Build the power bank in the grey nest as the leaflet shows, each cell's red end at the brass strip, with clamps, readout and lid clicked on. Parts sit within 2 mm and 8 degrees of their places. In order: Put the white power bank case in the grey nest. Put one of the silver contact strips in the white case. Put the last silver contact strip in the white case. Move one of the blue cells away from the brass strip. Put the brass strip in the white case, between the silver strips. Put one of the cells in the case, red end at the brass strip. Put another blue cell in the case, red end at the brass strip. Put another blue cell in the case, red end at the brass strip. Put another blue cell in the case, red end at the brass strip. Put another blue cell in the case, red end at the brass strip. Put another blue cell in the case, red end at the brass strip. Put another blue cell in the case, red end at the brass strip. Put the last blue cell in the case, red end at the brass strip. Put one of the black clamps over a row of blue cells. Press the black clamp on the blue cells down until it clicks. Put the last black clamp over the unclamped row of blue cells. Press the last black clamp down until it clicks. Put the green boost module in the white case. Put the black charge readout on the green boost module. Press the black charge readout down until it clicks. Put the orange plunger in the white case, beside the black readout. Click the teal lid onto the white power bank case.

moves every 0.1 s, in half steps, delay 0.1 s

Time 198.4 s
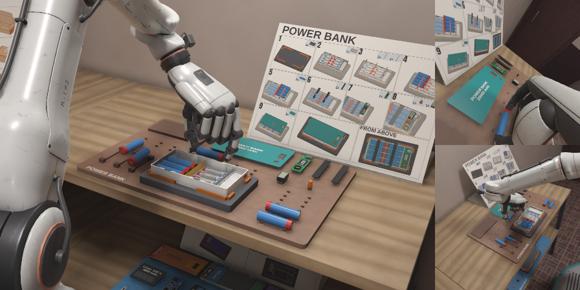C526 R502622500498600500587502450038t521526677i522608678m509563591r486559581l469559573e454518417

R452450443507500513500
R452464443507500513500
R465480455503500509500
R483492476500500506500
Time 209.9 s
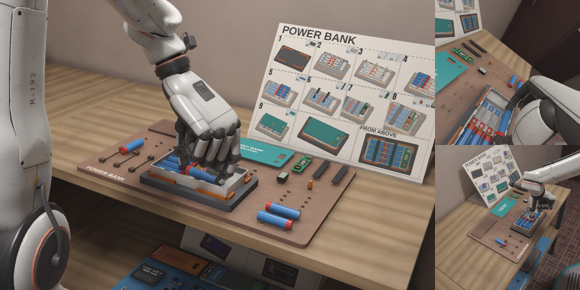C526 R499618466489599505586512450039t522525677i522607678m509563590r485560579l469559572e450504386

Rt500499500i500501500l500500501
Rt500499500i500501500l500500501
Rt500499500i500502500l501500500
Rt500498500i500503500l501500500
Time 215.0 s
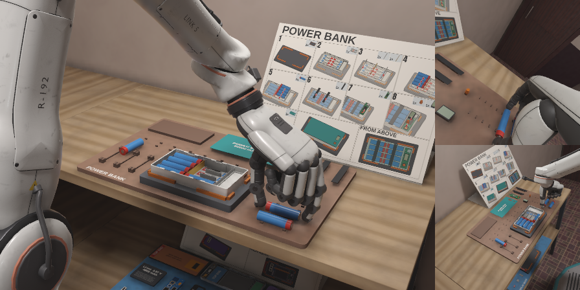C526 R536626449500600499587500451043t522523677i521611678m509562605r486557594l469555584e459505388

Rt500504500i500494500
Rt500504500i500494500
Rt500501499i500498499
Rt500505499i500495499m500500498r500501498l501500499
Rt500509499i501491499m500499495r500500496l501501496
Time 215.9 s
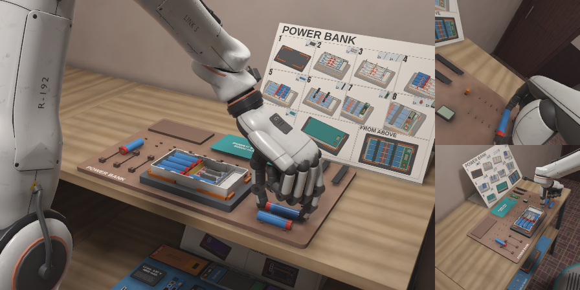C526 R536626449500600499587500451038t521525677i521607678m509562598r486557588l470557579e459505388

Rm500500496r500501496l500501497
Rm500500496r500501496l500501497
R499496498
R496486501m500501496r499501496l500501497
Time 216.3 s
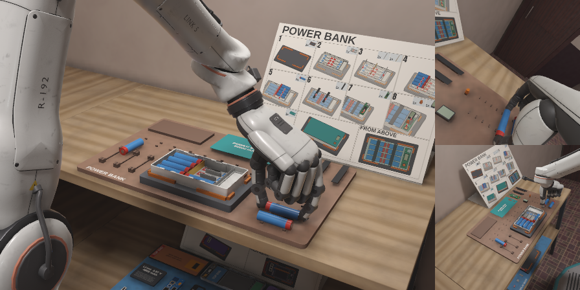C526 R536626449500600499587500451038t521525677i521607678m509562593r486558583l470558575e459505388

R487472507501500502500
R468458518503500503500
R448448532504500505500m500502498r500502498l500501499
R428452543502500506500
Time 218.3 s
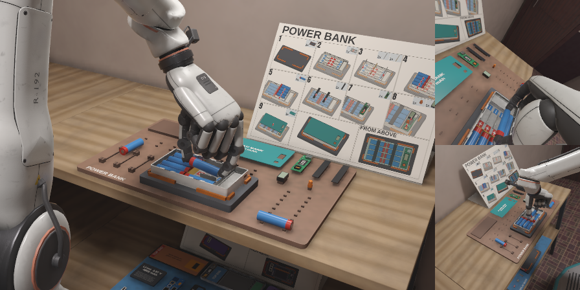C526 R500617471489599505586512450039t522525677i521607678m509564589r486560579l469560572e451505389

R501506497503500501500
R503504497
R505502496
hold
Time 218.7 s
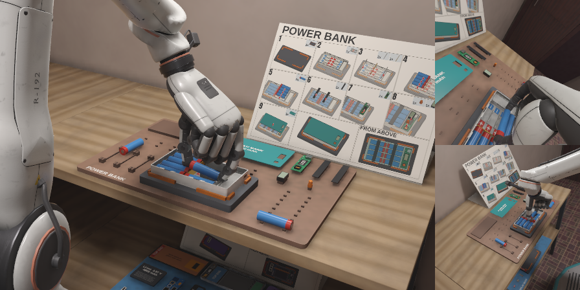C526 R501618470488599506586513451039t522525677i521607678m509564589r486560579l469560572e452505389

R503500497t500507499i500493499r500501500
Rt500502500i500498500
Rt500499500i500501500r500499500
Rt500499500r500499500
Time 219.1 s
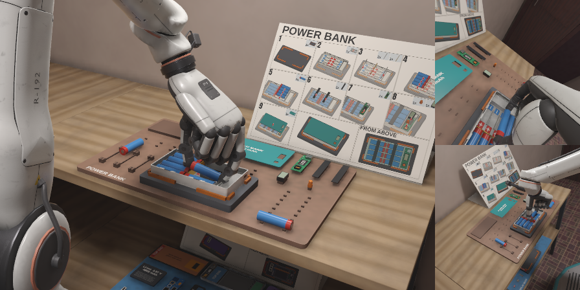C526 R501618470488599506586513451041t521524677i521608678m509564589r486560580l469560572e452505389

Rt500498500i500502500
Rt500498500i500503500
Rt500496500i500505500
Ri500505500
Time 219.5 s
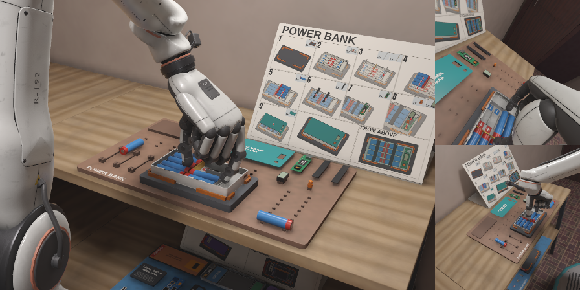C526 R501618470488599506586513451045t521522677i521610678m509564589r486560580l469560572e452505389

hold
Ri500503500
hold
hold
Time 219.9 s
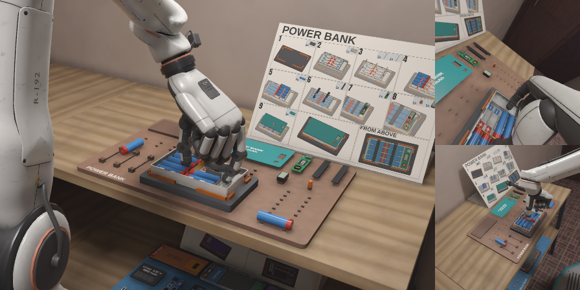C526 R501618470488599506586513451048t521519677i521613678m509564589r486560580l469560572e452505389

hold
R499490498i501501500
R500478500500498500500t500497500i501504500m500499504r500499503l500499502
R495468504500494500500t500498500i500502500m500499508r500496504l501497507
R489468510501488497500i499500500m500499508r500498508l500498505
R475480524501474496500m500500509l501498507
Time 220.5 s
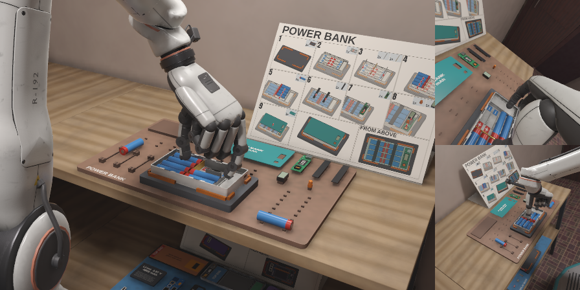C526 R500613471488599506588513453051t521517677i522616678m509563595r486557583l469557577e451504386

R460496536502460495500i500499500m500499507r500499505l501499505
R444504552504446494500m500499507r500500503l501498504
R435504562504434492500r500500503l500500502
R430508565504428492500r500500503l500500502
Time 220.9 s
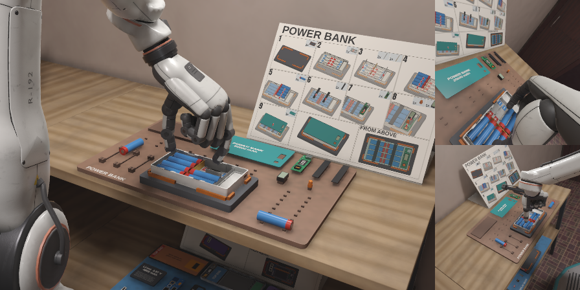C526 R491613480491600503598509485050t521517677i521615678m509562604r486556590l470555583e448504385

R428512566504428494500r500500503
R426514567504426494500r500501502
R427512569504426494500
R430512565502428495500
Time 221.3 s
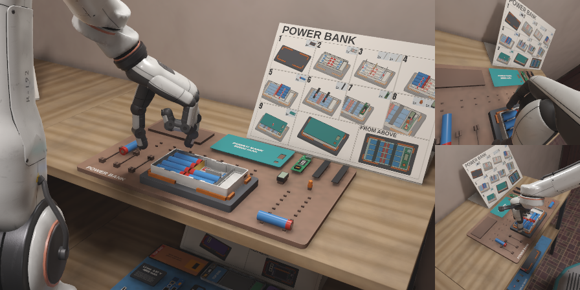C526 R475616495496600500592504540050t521517677i521615678m509562605r486557593l469556584e446504385

R433512562503432497500
R441512555504440499500
R453512542504452499500
R471510527503468501500
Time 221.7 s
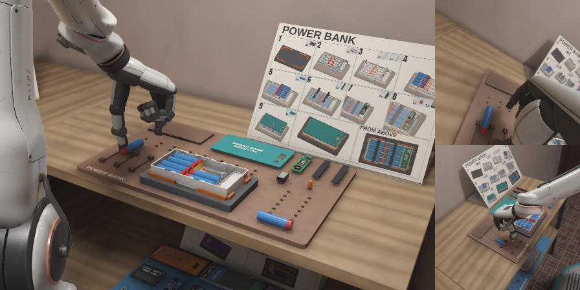C526 R462619508500600498563502578050t521517677i521615678m509562605r486557593l469556584e445505390

R485506516503482501500
R494504506503492501500
hold
R501500497
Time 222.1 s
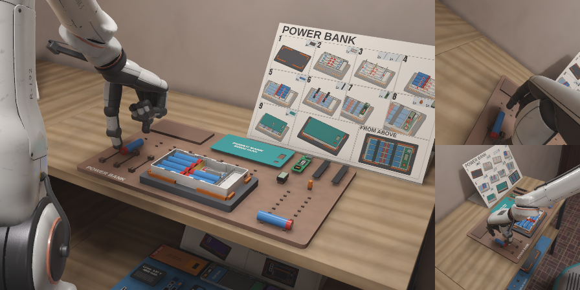C526 R459621511501600498553501585050t521517677i521615678m509562605r486557593l469556584e445505391

hold
hold
hold
R501504497
R501510497501498502500
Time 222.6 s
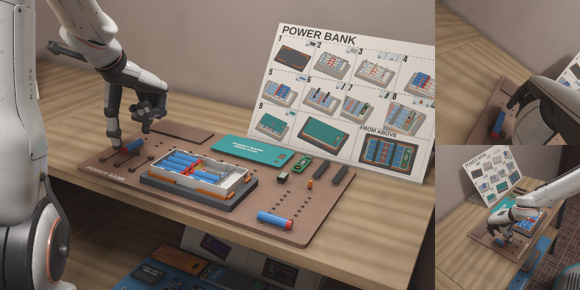C526 R459621511500600499553501585050t521517677i521615678m509562605r486557593l469556584e445505391

R502516499
R502518499
R501518497
R501512497
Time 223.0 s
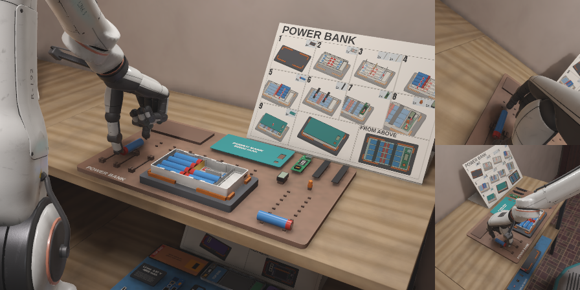C526 R459625511499600499552501585050t521517677i521615678m509562605r486557593l469556584e445506393

hold
hold
R499498498
Rt500505500i500495500
hold
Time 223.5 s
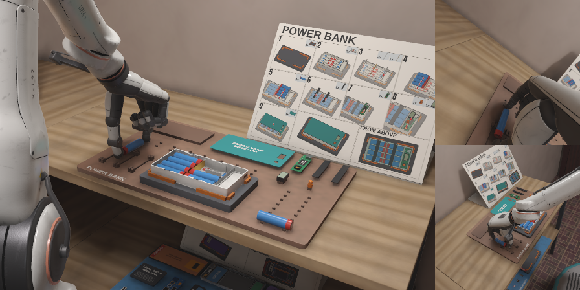C526 R459626511499600499552501585050t521517677i521615678m509562605r486557593l469556584e445506394

R501498497t500505500i500495500
Rt500504500i500495500
Rt500504500i500495500
Rt500504500i500495500
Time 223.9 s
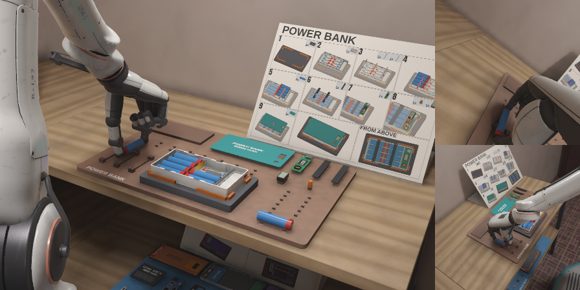C526 R459626511499600499552501585040t521523677i521608678m509562605r486557593l469556584e445506394

Rt500501500i500498500
Rt500505499i500495499m500500498r499500498l501500498
Rt501509499i501491499m500499495r499500496l501501496
Rr500500496
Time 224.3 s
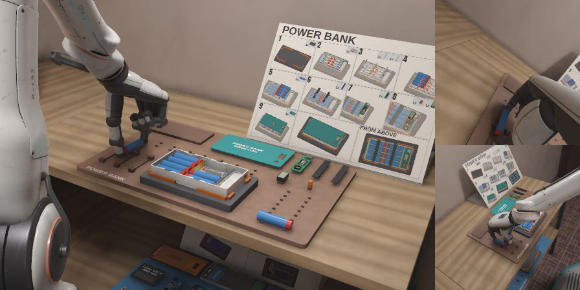C526 R459626511499600499552501585039t521524677i521607678m509562604r486557592l470556583e445506394

Rt501510499i501490499m500500495r500500496l501501496
Rm500500495r500500496l501501497
Rt500510499r500501496l501501497
Rm500500496r500501496l500501497
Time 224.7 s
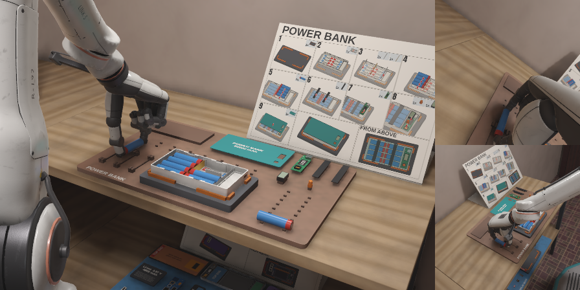C526 R459626511499600499552501585038t521525677i521606678m509562597r486557587l470557578e445506394

Rm500500496r500501496l500501497
R501492497500502500500
R503482497m500501496r500501497l500501497
R510466492500508500500
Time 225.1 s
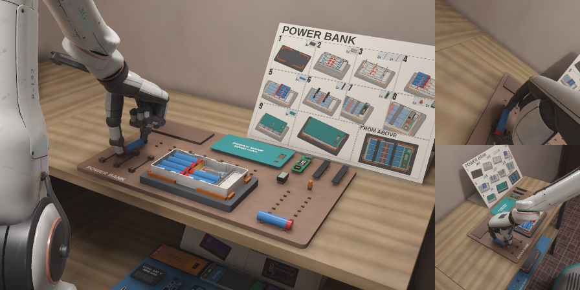C526 R459625511499600499553501585038t521525677i521606678m509562593r486558583l469559575e445506393

R519452483501518502500r499502498l500501498
R532446471503532503500m500502498r499502498
R547452460501546504500
R559466451499556504500
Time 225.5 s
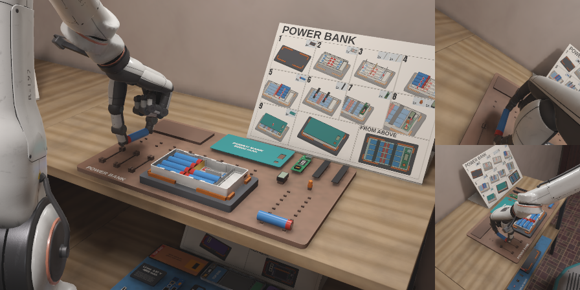C526 R464616507498600501567501574039t521525677i521606678m509564589r486560580l469560573e445504386

R567482444499564504500
R572494440498570505500
R574500440498572505500
R574500440496572506500
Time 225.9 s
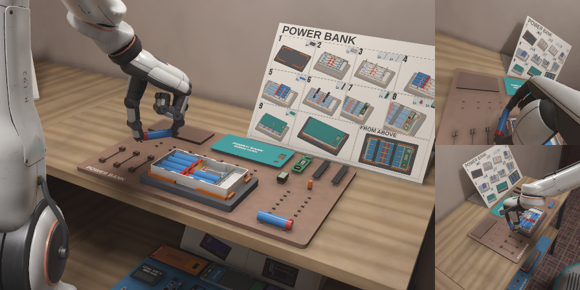C526 R478612495494600503594505534039t521525677i521606678m509564589r486560580l469560572e446503384

R574500440494570506500
R572500440494570506500
R569502443494566506500
R559502451493558505500
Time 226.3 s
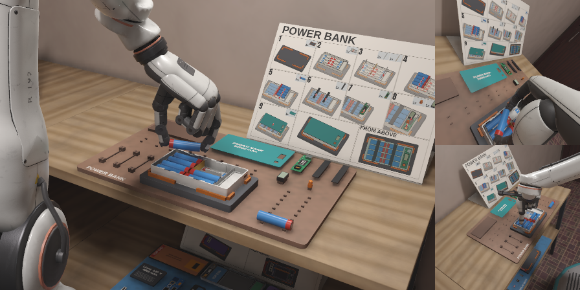C526 R493612483490599506598511481039t521525677i521606678m509564589r486560580l469560572e449504387

R547504460493546505500
R532506471494532502500
R519508483496518501500
R510506492498508501500
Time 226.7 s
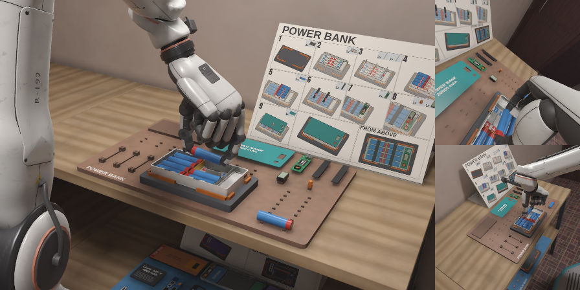C526 R502613475489599506587513453039t521525677i521606678m509564589r486560580l469560572e452505391

hold
R501500497
hold
R499498498499500498500
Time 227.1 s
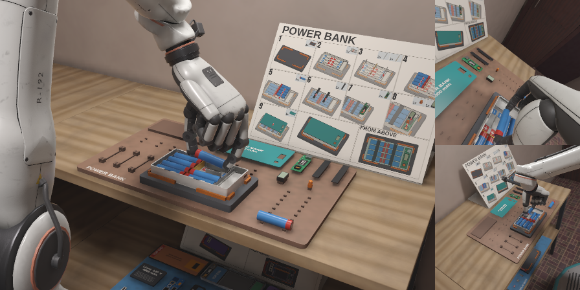C526 R503614475488599506586513451039t521525677i521606678m509564589r486560580l469560572e452506391

hold
hold
R501506497
R502510499
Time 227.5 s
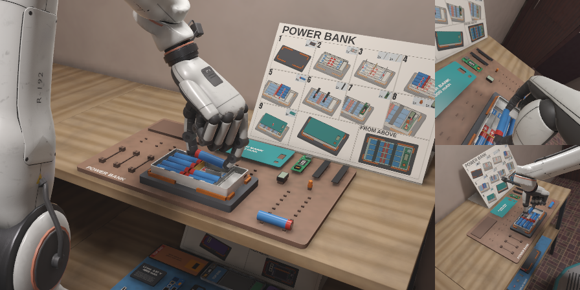C526 R503614475489599506586512451039t521525677i521606678m509564589r486560580l469560572e452506392

R502512499
R501512497
R501512496501502502500
R501506497
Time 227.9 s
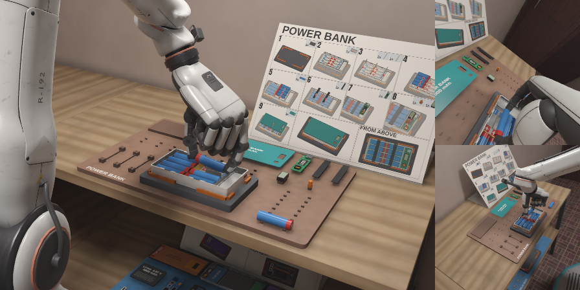C526 R503617475489599506586512451039t521525677i521606678m509564589r486560580l469560572e453506393

R503502497
R505500496
R503500497
R501500497t501507499i500493499
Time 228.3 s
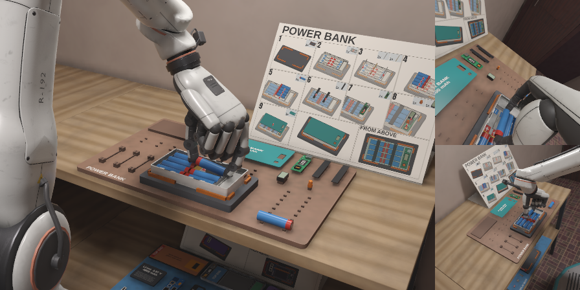C526 R503618474488599506586513450039t521525677i521606678m509564589r486560580l469560572e453506393

Rt500502500i500498500
Rt500499500i500501500
Rt500499500
Rt500498500i500502500
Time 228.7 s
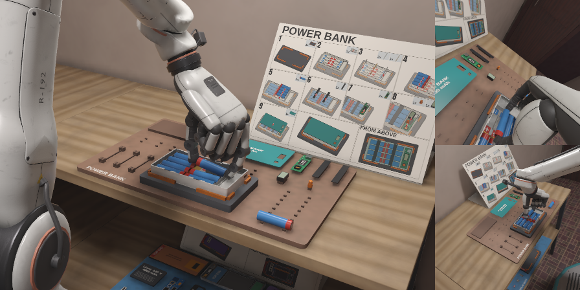C526 R503618474488599506586513450042t521523677i521608678m509564589r486560580l469560572e453506393

Rt500498500i500502500
Rt500496500i500504500
Rt500497500m500498505r500498503l500499502
Rt500499500m500499507r500496504l500500504
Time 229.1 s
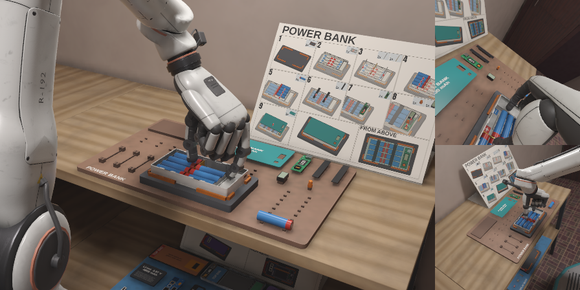C526 R503618474488599506586513450046t521520677i521611678m509564590r486560580l469560573e453506393

Rm500499507r500497504
Rr500499503l500499502
Rr500501502l500499501
hold
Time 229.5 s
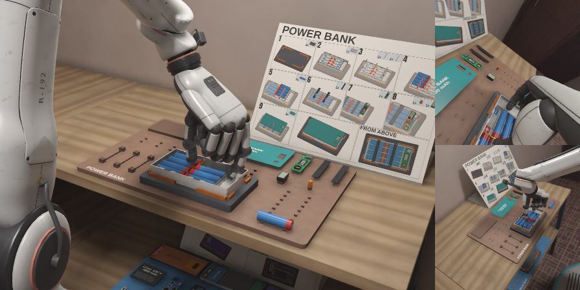C526 R503618474489599506586513450046t521520677i521612678m509563597r486557585l468559577e453506393

Rr500501502l501499501
Rr500501501
Rl501499501
hold
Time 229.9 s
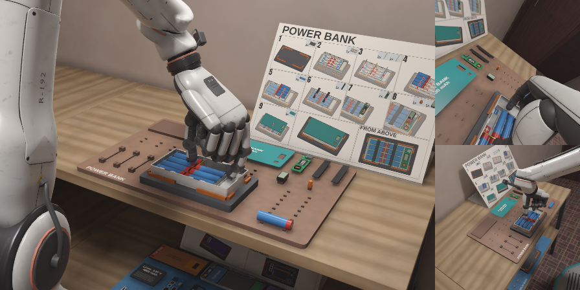C526 R503618474489599506586513450046t521520677i521612678m509563597r486558586l469558578e453506393

hold
R501488497
R501478497
R504472494m500499503r500500503l500500502
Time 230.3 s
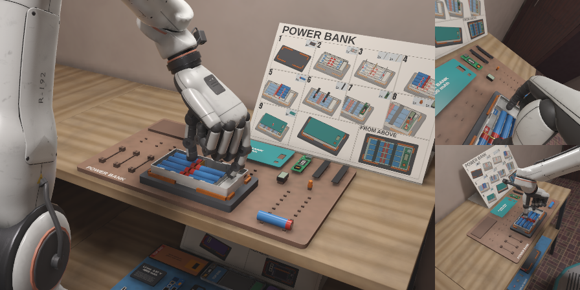C526 R504616474489599506586513450046t521520677i521612678m509563597r486558586l469558578e453506392

R509476488t500498500i500503500m500499506l501498504
R524484472499500496500m500499506r500500503l501498504
R538494452496500495500m500500505r500500503l501499504
R553504434496500495500r500500503
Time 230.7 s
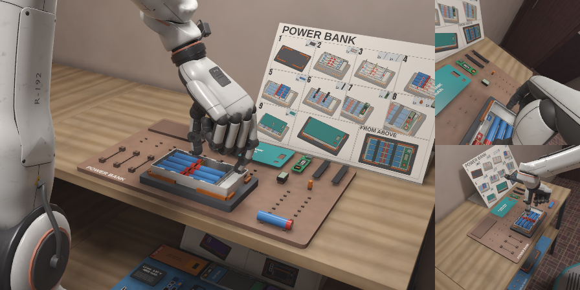C526 R509613469490599505586511450048t521518677i521615678m509561603r486558591l470556583e453505388

R564510424495500493500r500500503
R567514419495500491500m500500501r500499502l500500501
R565516420495500491500
R560516425495500491500
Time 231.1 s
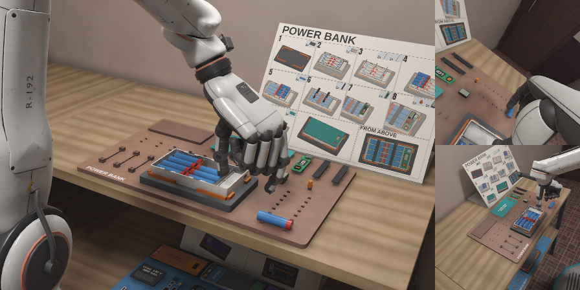C526 R523616452494600502587506450049t521518677i521615678m509562605r486557594l470556584e453503380

R555516434495500491500
R539516454
R522516473498502494500
R509512488
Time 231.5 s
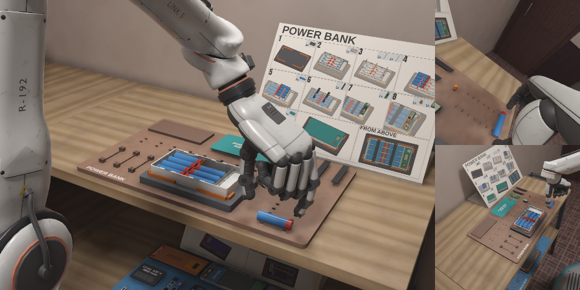C526 R532619441498600500587502450049t521518677i521615678m509562605r486557594l470556585e453503378

R501508496
hold
R500500500
hold
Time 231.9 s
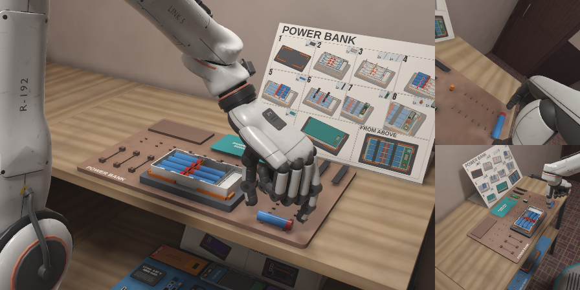C526 R532621441499600500586501450049t521518677i521615678m509562605r486557594l470556585e453503379

hold
R500504500
R500510500500498500500
R499516498
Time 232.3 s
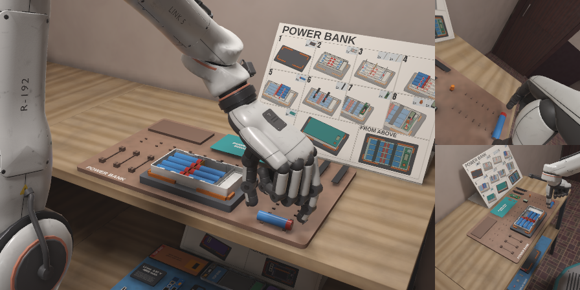C526 R532622441499600499587501450049t521518677i521615678m509562605r486557594l470556585e454503379

R499520498
R499518498
R500512500
R500506500
